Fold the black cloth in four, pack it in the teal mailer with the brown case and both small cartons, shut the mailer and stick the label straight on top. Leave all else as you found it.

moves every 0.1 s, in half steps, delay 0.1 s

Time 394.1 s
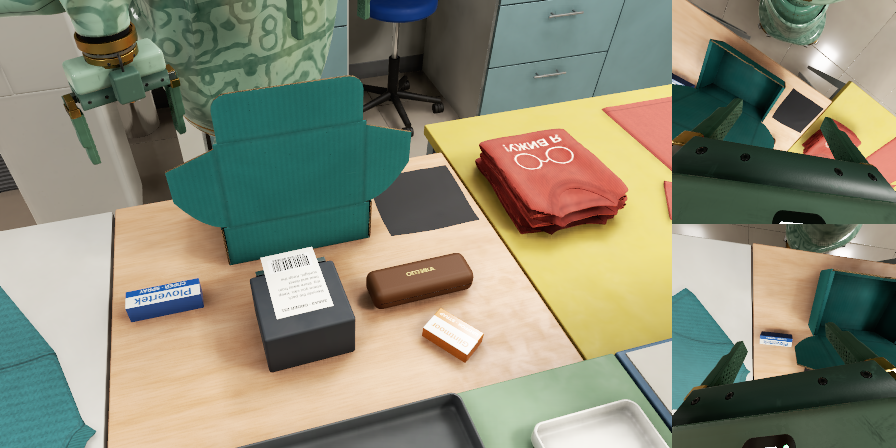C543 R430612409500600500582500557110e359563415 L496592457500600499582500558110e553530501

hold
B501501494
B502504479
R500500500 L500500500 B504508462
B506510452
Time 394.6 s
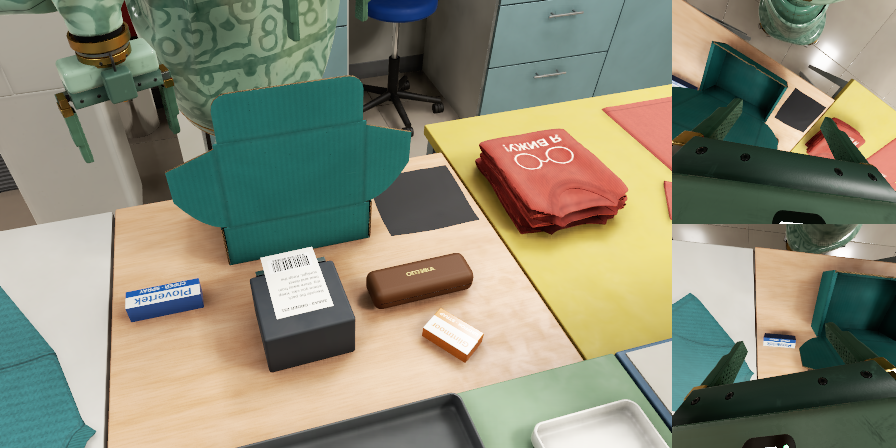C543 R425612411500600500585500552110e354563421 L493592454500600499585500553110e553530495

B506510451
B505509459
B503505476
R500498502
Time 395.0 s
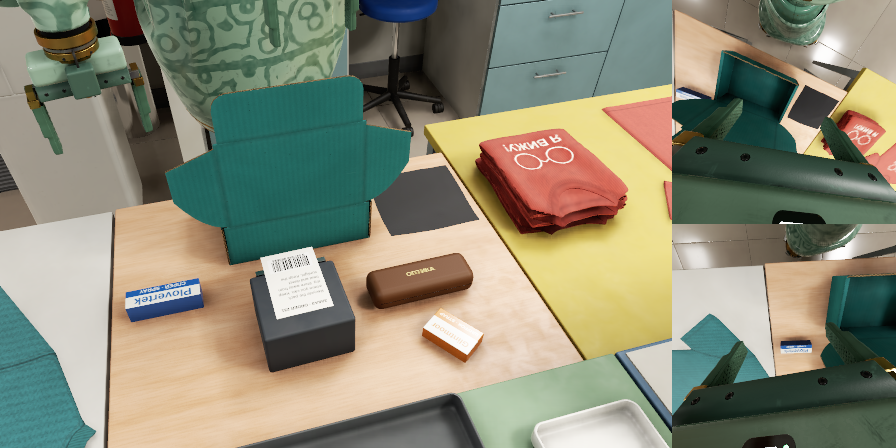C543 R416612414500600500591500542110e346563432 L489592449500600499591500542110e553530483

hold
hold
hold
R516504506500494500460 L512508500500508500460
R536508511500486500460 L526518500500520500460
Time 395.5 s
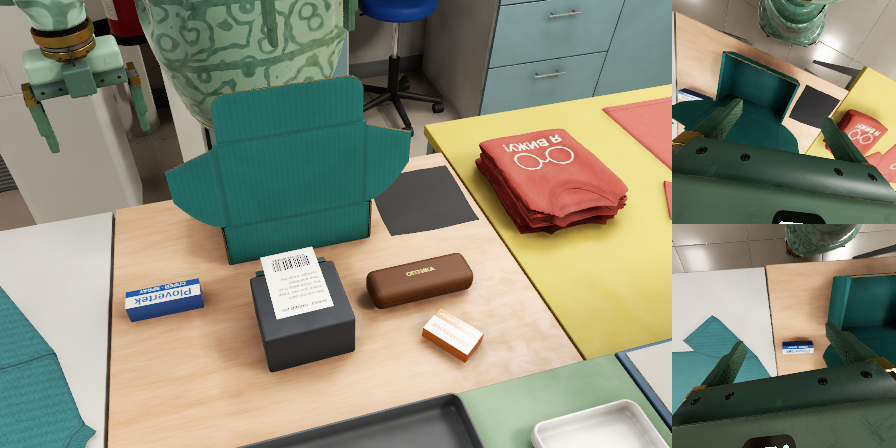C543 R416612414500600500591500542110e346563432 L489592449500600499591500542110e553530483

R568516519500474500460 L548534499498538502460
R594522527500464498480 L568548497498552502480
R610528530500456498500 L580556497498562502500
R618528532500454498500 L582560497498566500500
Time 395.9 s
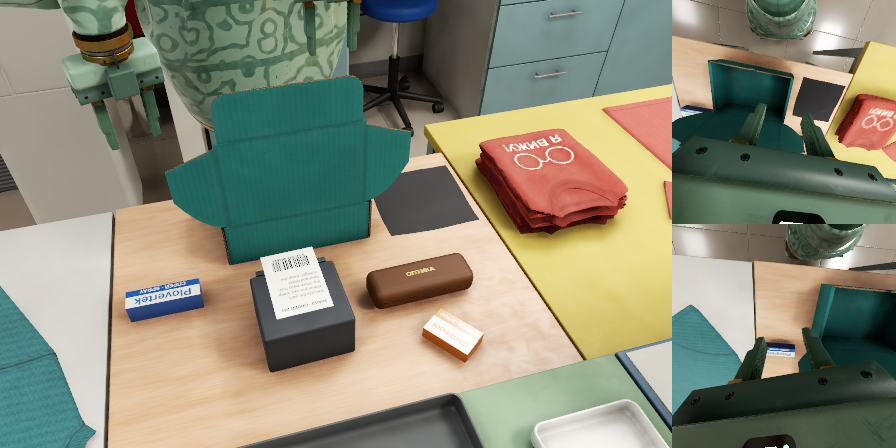C543 R429616418500600500582500558050e357558423 L498599449499600498598501517050e563540484

R621530536500454496500 L584562497496566500500
R621528536498454496500 L584560497498566500500
R621528536498452496500 L584560499498568502500
R621530534500452496500 L584560497498568502500e545590549
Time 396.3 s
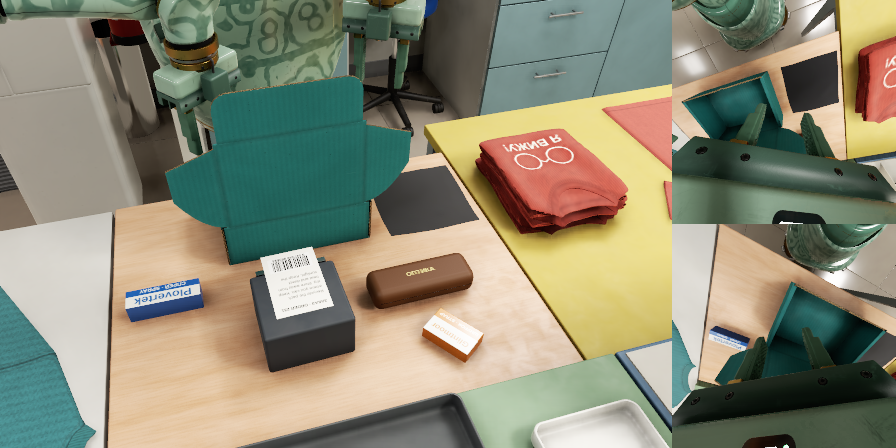C543 R454622424500600500557500582050e384556410 L516612447497600497595502468050e577559491

R621530534500452496500 L584562497496568502500
R619530534500452496500 L582562497496566500500
R619528534500454496500 L582560497496566500500
R621528534500454496500 L580564497496566502500
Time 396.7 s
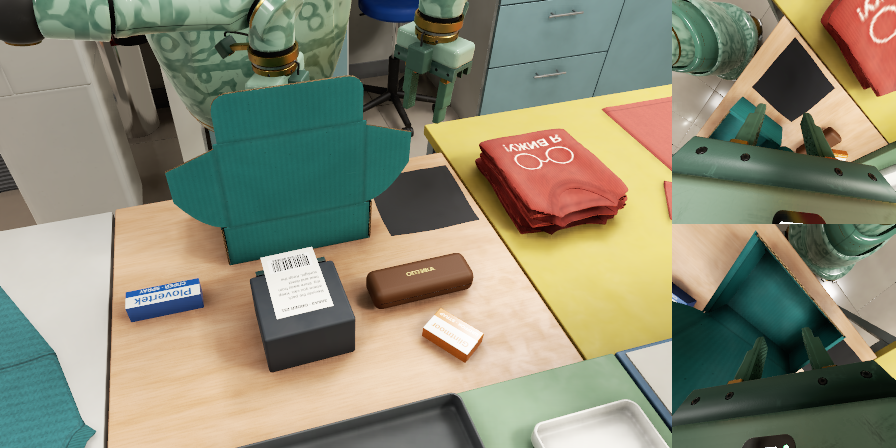C543 R483630433501600500521499598050e419564407 L537627446495600497563501422050e586580505

R621530534498452496500 L570580497496558502500
R616534532498454496500 L554598497496548500500
R604552522498460496500 L528608496498530500500
R588574509498468498500 L508608496498514498500
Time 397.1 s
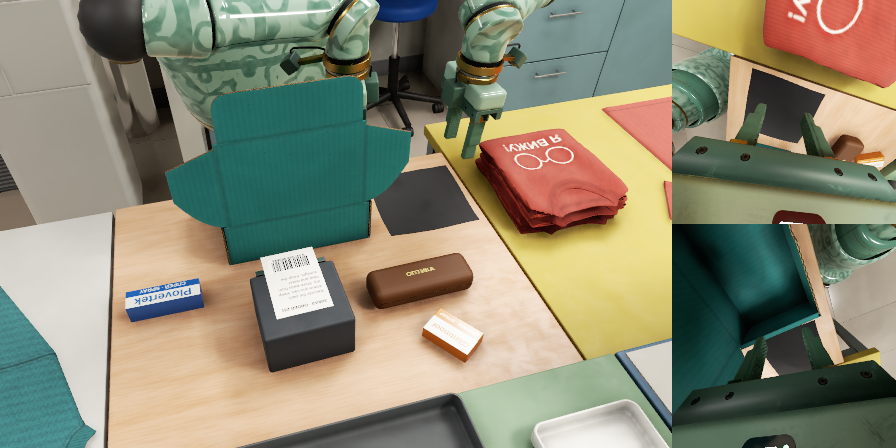C543 R508637440502600501487499599050e442574415 L551646446493600499528501404050e586594512

R558594493500482498500 L496584496498504498500
R532602482 L492554498
R516582480 L494524498
R508554484 L496506498
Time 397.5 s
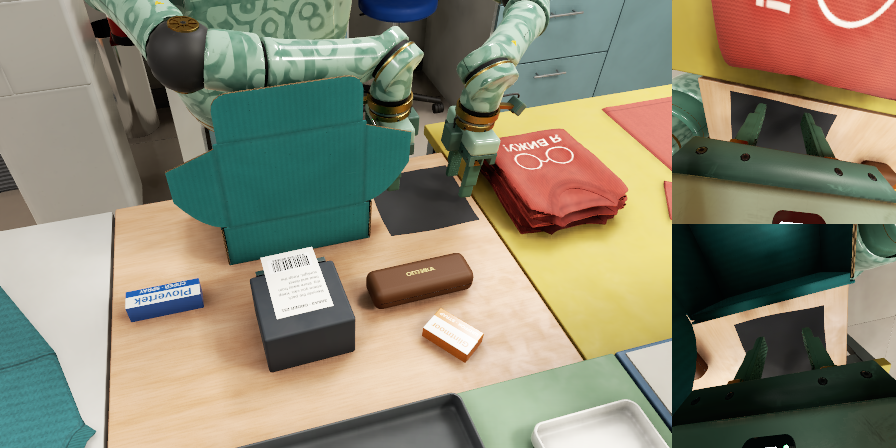C543 R519654439502600502476499597050e449586420 L551661445493600499524500403050e584600512

R502526492498500498500
hold
R498500498
hold
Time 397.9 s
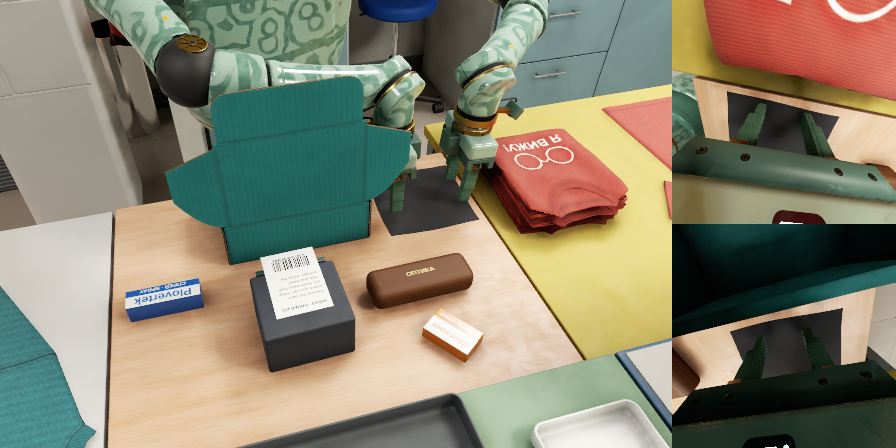C543 R520662437503600501476500597050e450591422 L550662445493600498525500403050e584601512

R500500500
hold
hold
L498498500
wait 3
R498502502 L498500500
R496506504500502500500 L494506496500502500500
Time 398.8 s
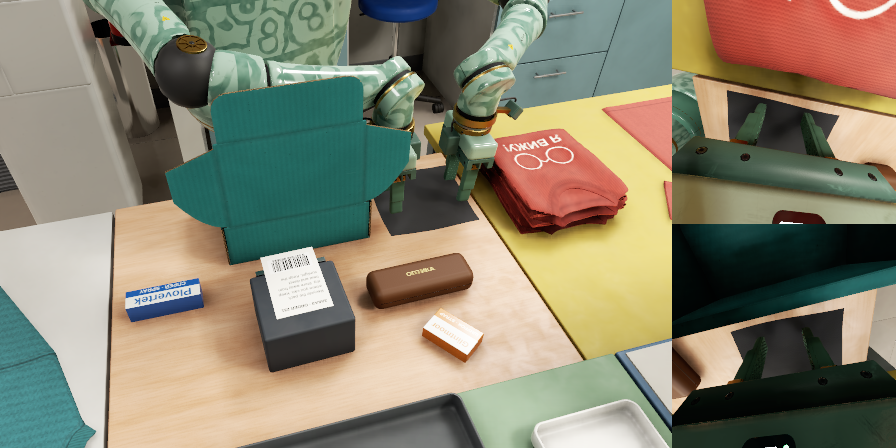C543 R520662436503600501476500597050e450591422 L550662445493600498525500403050e584601512

R496508504 L492508494
R498508502 L496508498
R500506502 L500506500
R500506502 L500506500
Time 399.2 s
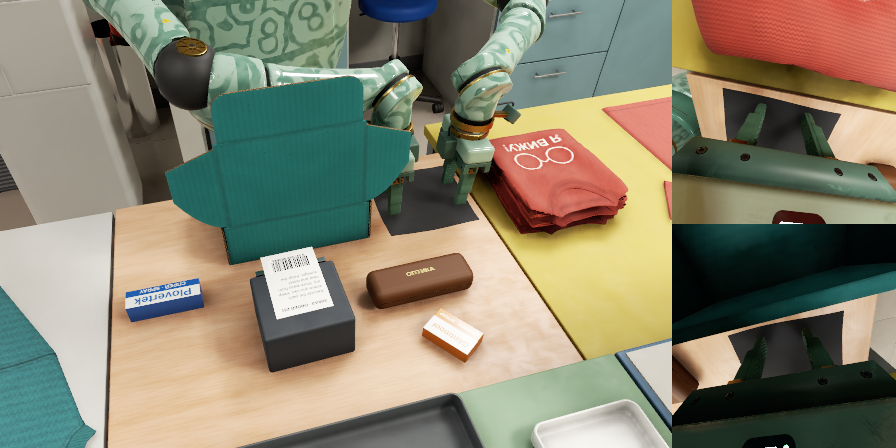C543 R520664437503600501477500597050e449592422 L549663444493600498524500403050e583602511

R500506500
R500506500 L500506502
R500504500
R500504500
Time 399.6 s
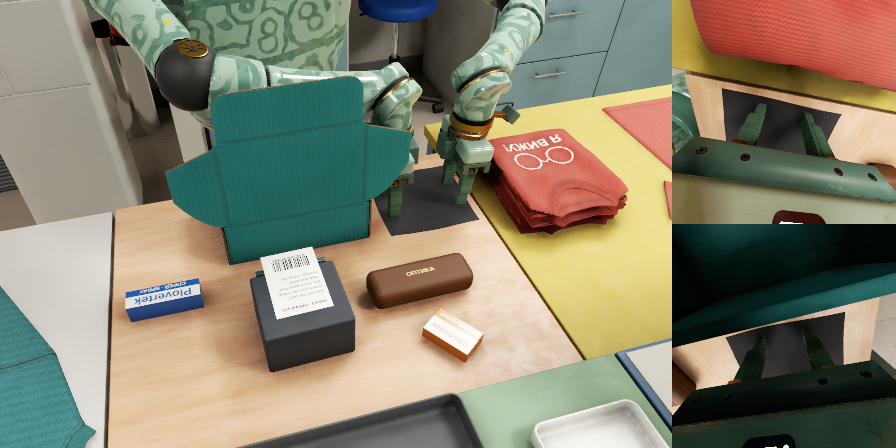C543 R520665437503600501476500597050e450593422 L549663444494600497524499403050e583602511

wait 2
R500504500500500500490 L500506502502500502490
R500504500500500500490 L500506502502500502490
R500506500
hold
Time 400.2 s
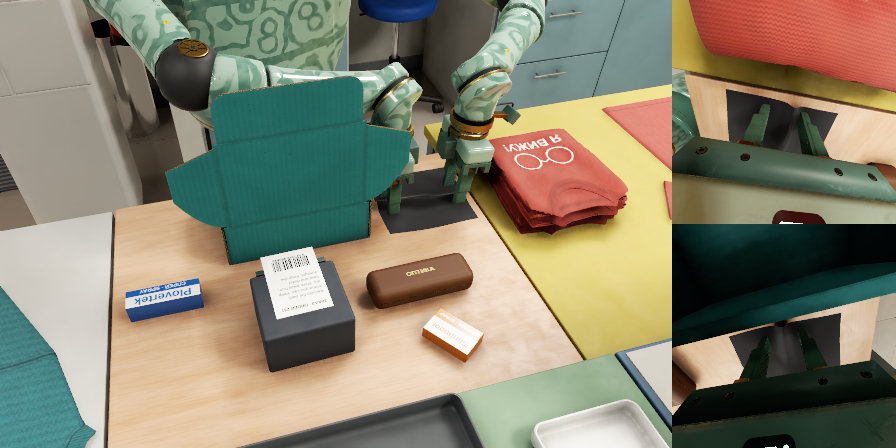C543 R520665437503600501476500597040e450593422 L549663444493600497524499403040e583602511

R500506500500500500493 L500506502502500500493
hold
hold
hold
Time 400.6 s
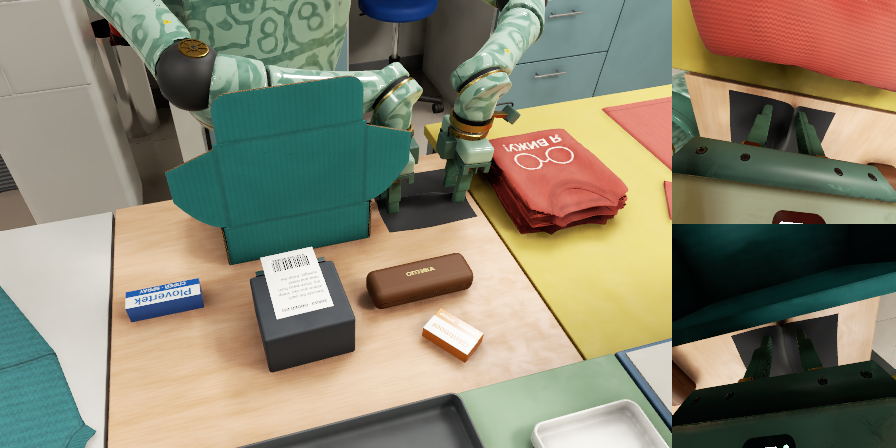C543 R520665437503600501476500597033e450593422 L549663444494600497524499403033e583602511

R500504500500500498490 L500506502502500502490
R500506500500500498490 L500506502502500502490
hold
hold
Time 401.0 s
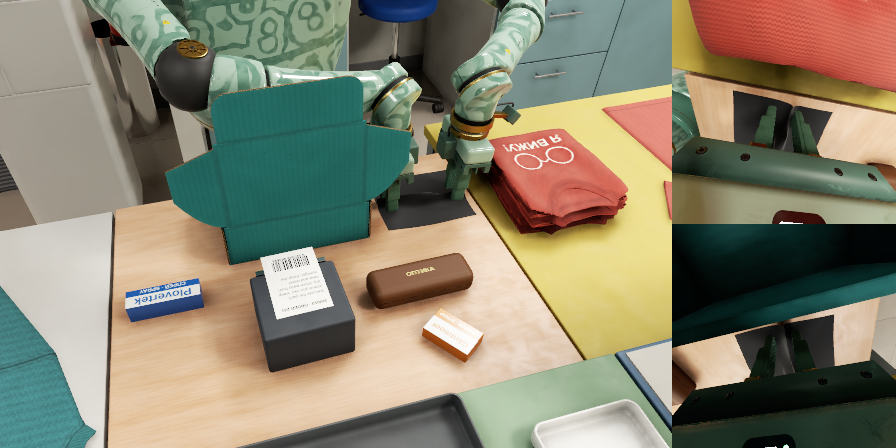C543 R520665437504600501476500597023e449593422 L549663444493600498524499403023e583602511

R500506500500500500493 L500506502502500500493
hold
hold
hold
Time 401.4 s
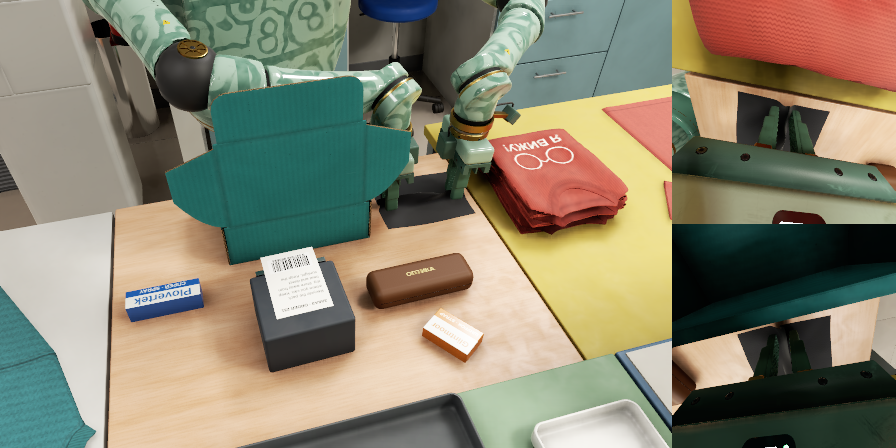C543 R520665437504600501476500597016e449593422 L549663444494600498524499403016e583602511

R500506500500500500492 L500506502500500500492
hold
L500506502502500502503
hold
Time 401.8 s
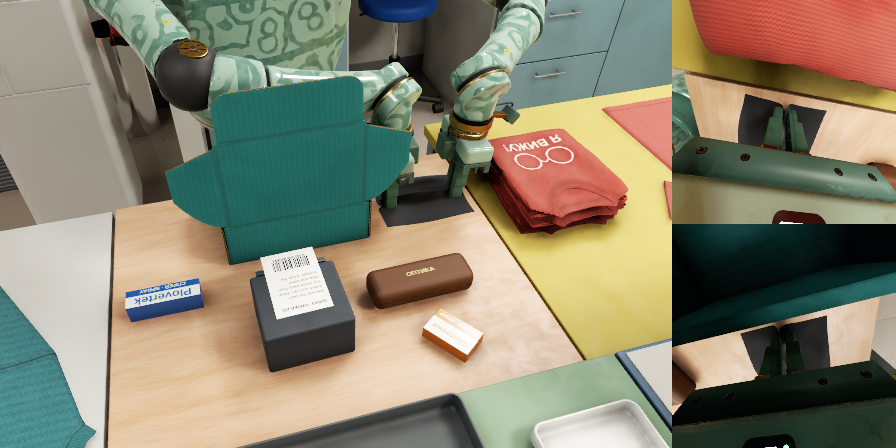C543 R520665437504600501476500597007e449593422 L549663444493600498524499403009e583602511

R498506498500500500495 L500506502502500500495
hold
hold
hold
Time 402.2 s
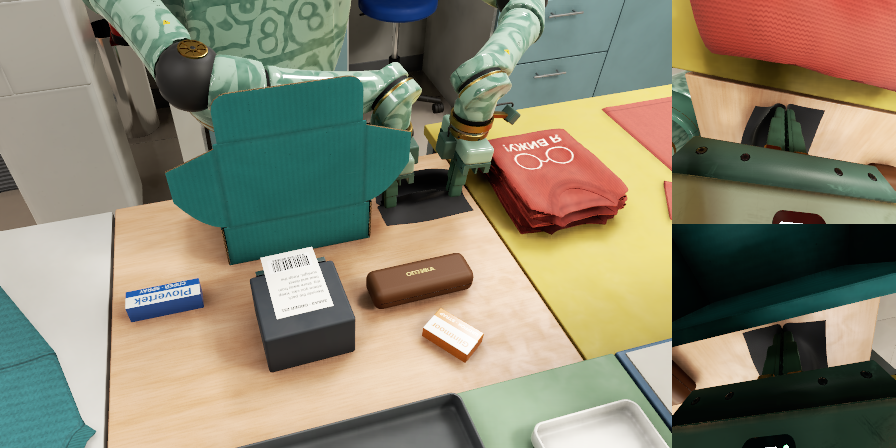C543 R520665437504600501476500597002e449593422 L549663444493600498524500403002e583602510

hold
hold
hold
hold
hold
hold
hold
hold
hold
hold
hold
hold
R498508500
hold
R498506498 L500508502
hold
L500506502
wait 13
R498508500 L500508502
hold
R498506498 L500506502
hold
hold
hold
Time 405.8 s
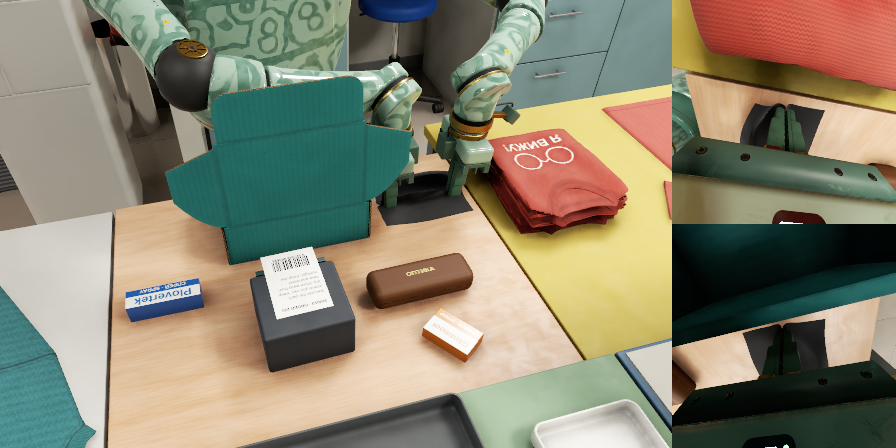C543 R520665437504600501476500597002e449593422 L549663444494600498524500403002e583602510

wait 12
L500508502500500500497
hold
hold
L500508502502500502504
hold
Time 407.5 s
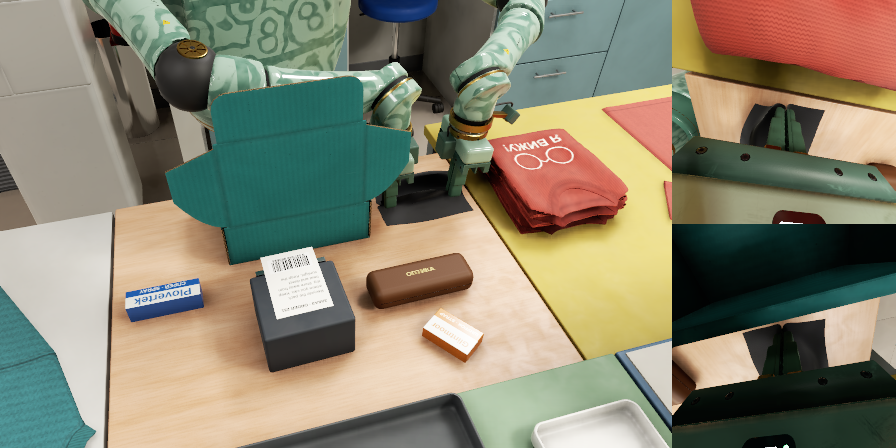C543 R520665437504600501476500597002e449593422 L549663444493600498524499403002e583602511

hold
R500490498494500500500 L500490500494500498490
R502470498486500498500 L502470498488500496500
R504438494476500494500 L504440492478500494500
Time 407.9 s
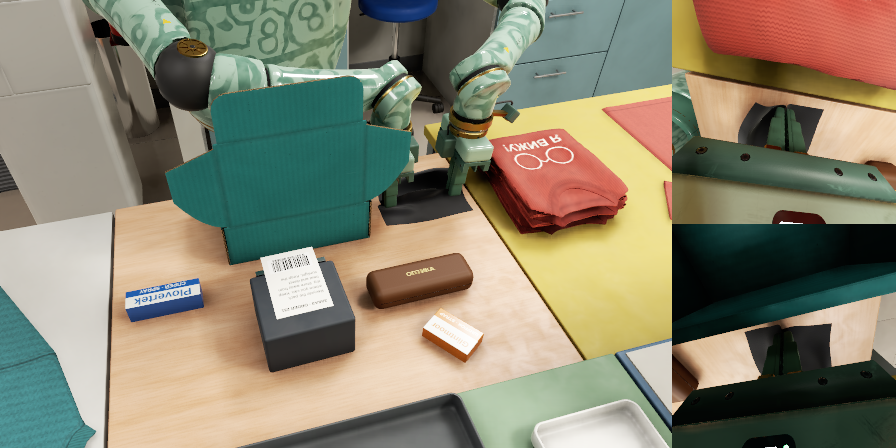C543 R520662437505600496476505597002e450591422 L549661444495600494524495403002e584601512

R504420488470500492500 L502420486470500494500
R502426486470500492500 L502426486468500494500
R502448490472500494500 L502448490472500494500
R498488512478500496500 L498488512478500494500
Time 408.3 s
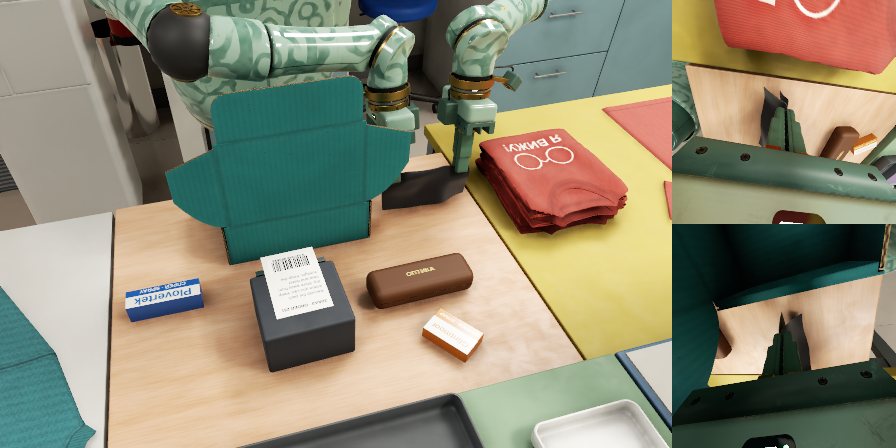C543 R521648434510597477477525594002e450580420 L550647441499597474523475406002e587597517

R493524536484500498500 L493524536486500496500
R487542550 L487542550492500498500
R485544556 L487544556
R485544556500500500500 L485546556
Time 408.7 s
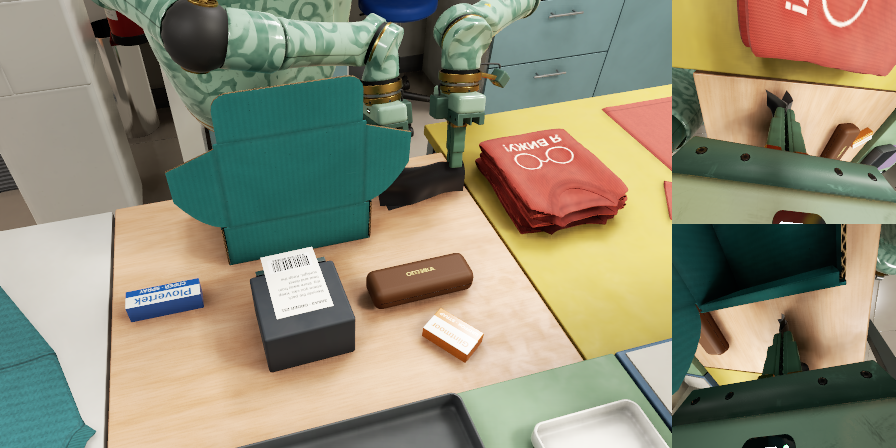C543 R519653442511594468477534591002e454579423 L548652449501594465522466409002e588598527

R487544554 L487546556
R489538546502500500500 L489538548502500500500
R493530536504500500514 L491530536504500500514
R494516520 L494518520
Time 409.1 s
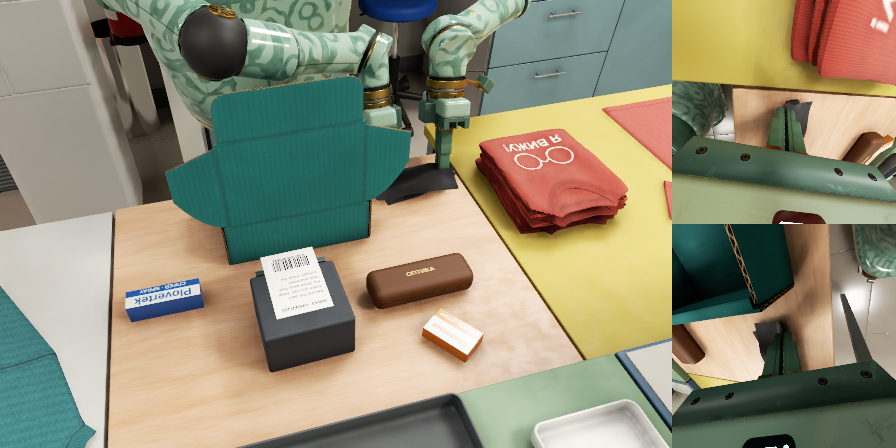C543 R516662453511594469478533592016e458585428 L545661460501594466522467408016e588600536

hold
hold
R500498500 L500498502502500502500
R500486504508500502500 L498484506508500504500
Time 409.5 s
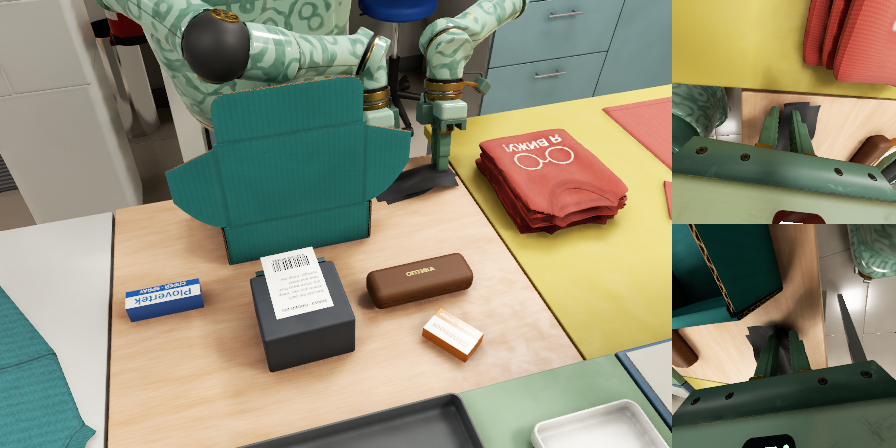C543 R516663454511594469478533592016e459585428 L545662461501594467522467408016e588600537

R498470508516500504500 L496470508516498504539
R492450510522500506500 L494464502526484508500
R488432508528500508500 L492464494532466512500
R480412500530500508500 L492472486532450512500
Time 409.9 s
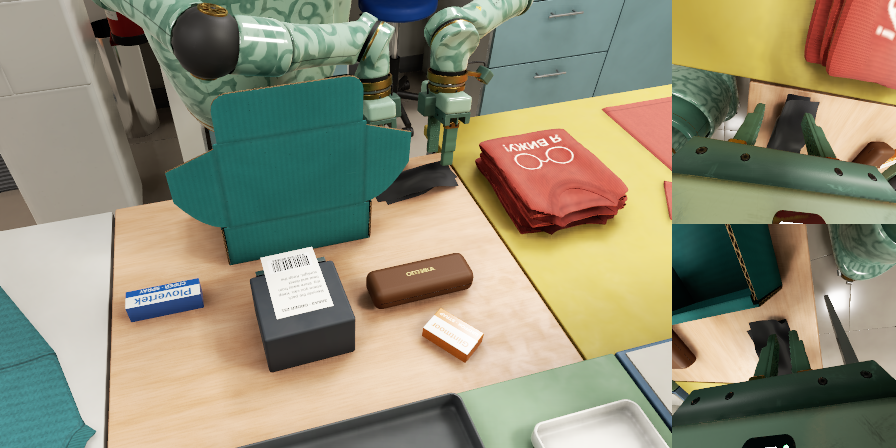C543 R515653456507598484477517596016e455581424 L544655462498599483535485408055e589597529

R466402491530500508540 L488484482528438510500
R436422477522500506540 L478496482520426506500
R407452465512500504530 L470504486514414502500
R391474458e391486448 L466510489508408498500
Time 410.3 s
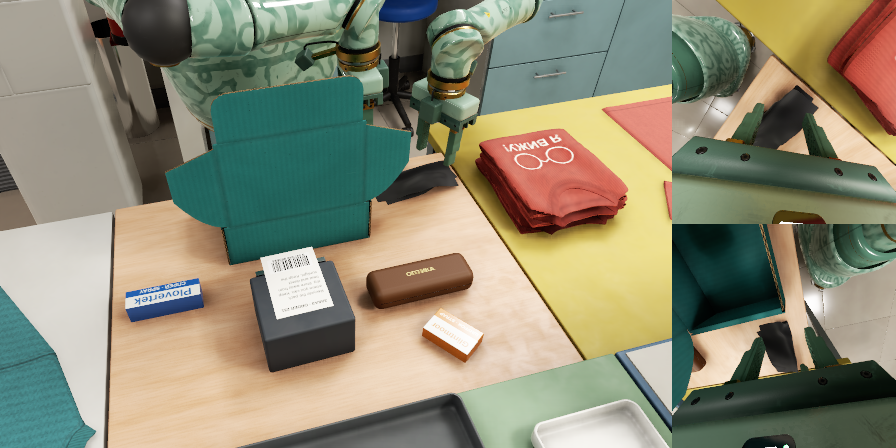C543 R502637451504600500476501597064e440572414 L540654458496600497579501439055e587597517

R385482454 L466514491506406496500
R383486452 L468520490504406496500
R383488450 L470524492504412496500
R383492446 L476520494502432496500
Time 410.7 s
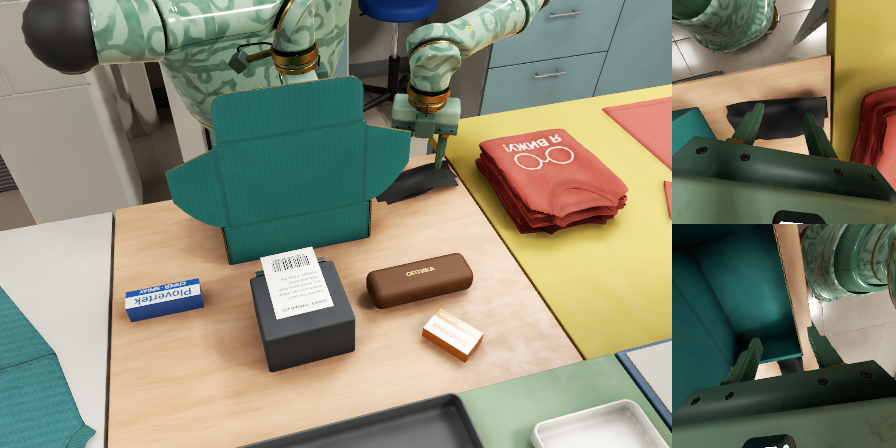C543 R478633441504600500476501597064e413569406 L533659456499600500600501502055e584598508

R385494444 L484514498502456498500
R387496440e362510514 L492508500500478500500
R389498438e360514526
R389500436500500504500e369514540
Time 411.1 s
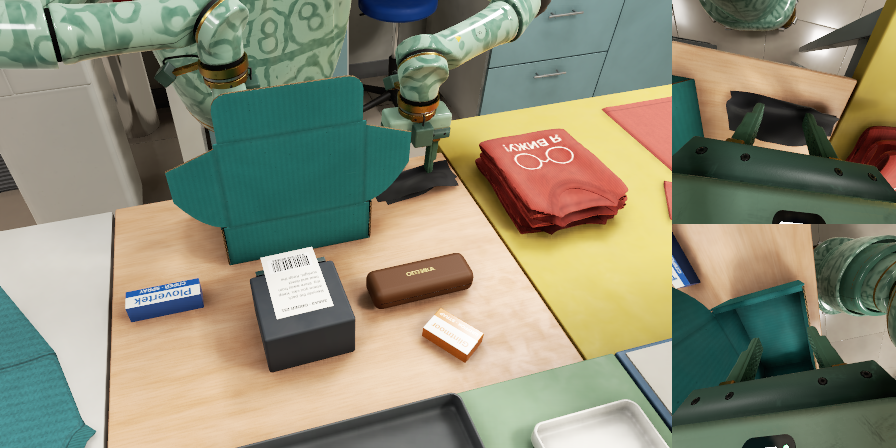C543 R454632428504600501476500597064e383571408 L531661456500600500597500523055e583599506

R389500434 L500498500500500500500
R391500434
R397502430
R417500411498500504500
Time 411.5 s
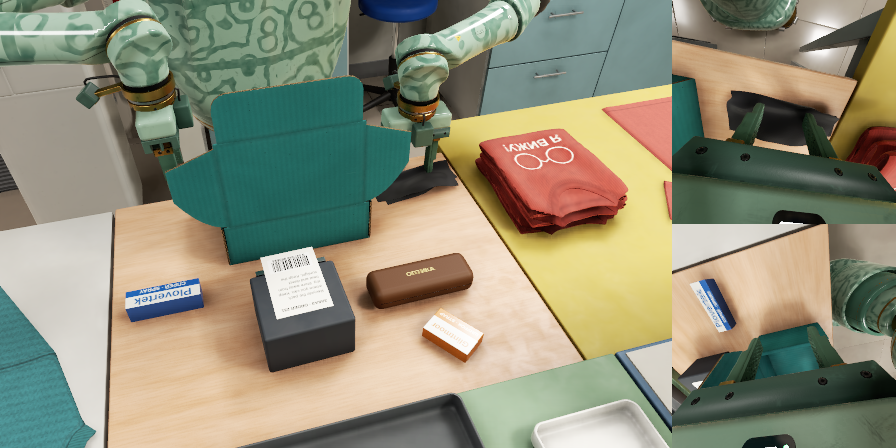C543 R434632416504600501476500597064e363573417 L531661456500600500597500523055e583599506

R442500395
R478500384
R508502382
R526510400498498504500
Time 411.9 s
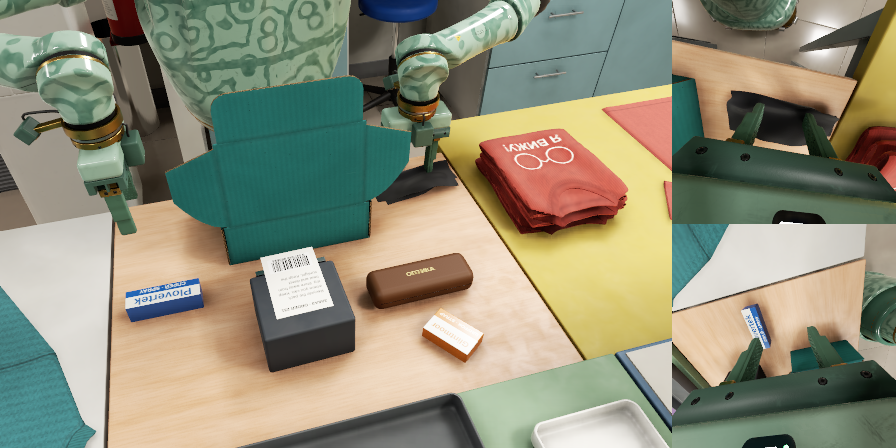C543 R425632393502600501476500597064e356574422 L531661456500600500597500523055e583599506

R535526425
R539554463
R538578493498500502500
R524574504
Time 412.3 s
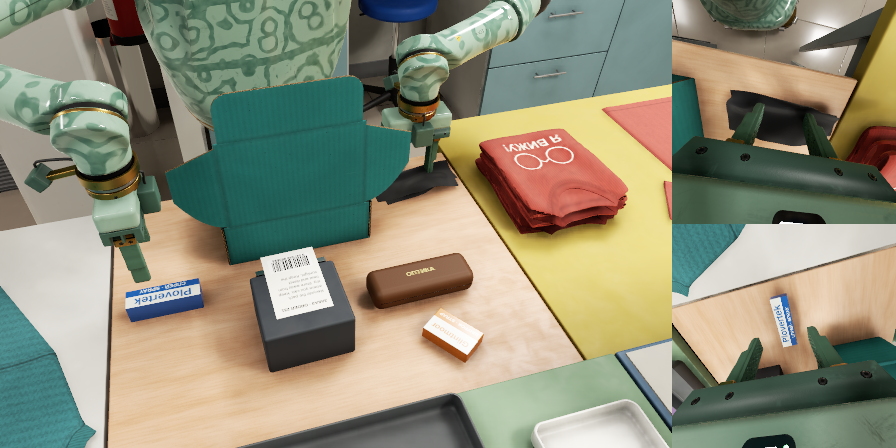C543 R434643381500600501475499597064e370579413 L531661456500600500597500523055e583599506

R510552504 L500500502
R500526502
hold
R500502500
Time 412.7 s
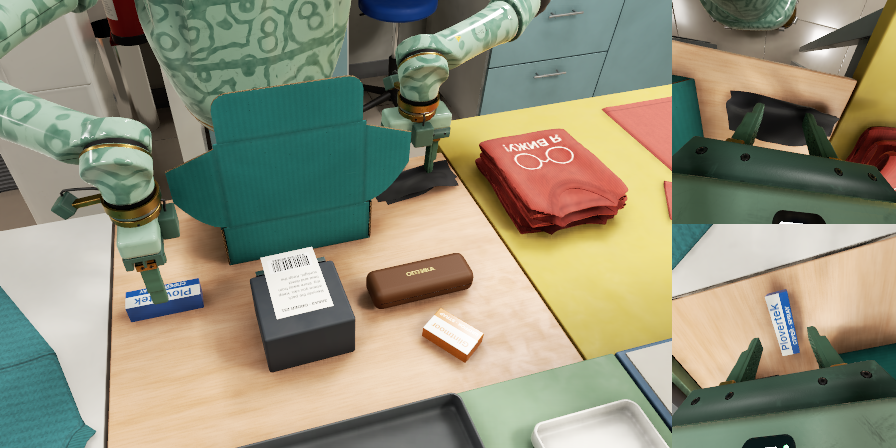C543 R435650381500600501475499597064e372583413 L531661456500600500597500523055e583599506

hold
L500502500
L502512502500496500500
L504524504500492500500
